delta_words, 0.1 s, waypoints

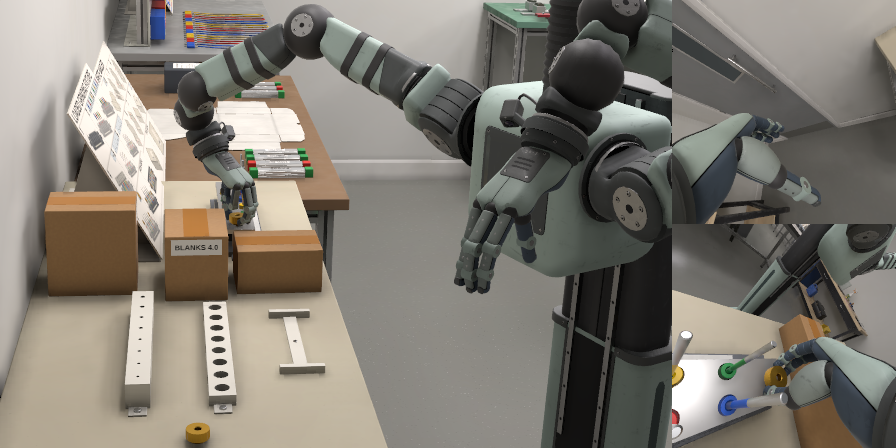R -151 651 1886, 1 100 0, 76 -1 -65, 23, tips 12 21 105, 21 56 105, 4 55 106, -8 36 47. L 172 388 1008, 0 100 0, 72 -1 69, 81, tips 13 10 103, 18 -89 104, 3 -89 105, -11 -90 102. Base. Camera 718, 1 33 94, 100 -4 0

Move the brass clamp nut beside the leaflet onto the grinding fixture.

R up 2 away 1 tipaway 0 close 14t500502500i499498499m501498499r500499501 L right 1 up 1 away 1 tipaway 0 B500500500
